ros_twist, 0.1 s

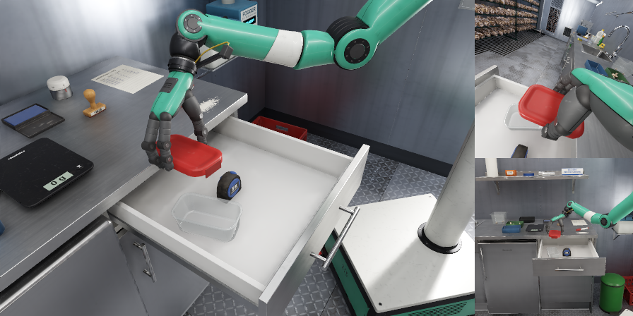R 794 98 198, -11 23 -97, 73 67 8, 93, tips 21 3 153, 30 116 155, 6 117 154. Camera 771 727 660, -12 -77 -62, -98 18 -4

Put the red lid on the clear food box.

twist: {linear: {x: -0.040, y: 0.078, z: -0.054}, angular: {x: 0.08, y: -0.03, z: 0.59}}
gripper: {position: 0.078}
thumb: {thumb_x: 0.000, thumb_y: 0.000, thumb_z: 0.000}
index: {index_x: 0.000, index_y: 0.000, index_z: 0.000}
middle: {middle_x: 0.000, middle_y: 0.000, middle_z: 0.000}
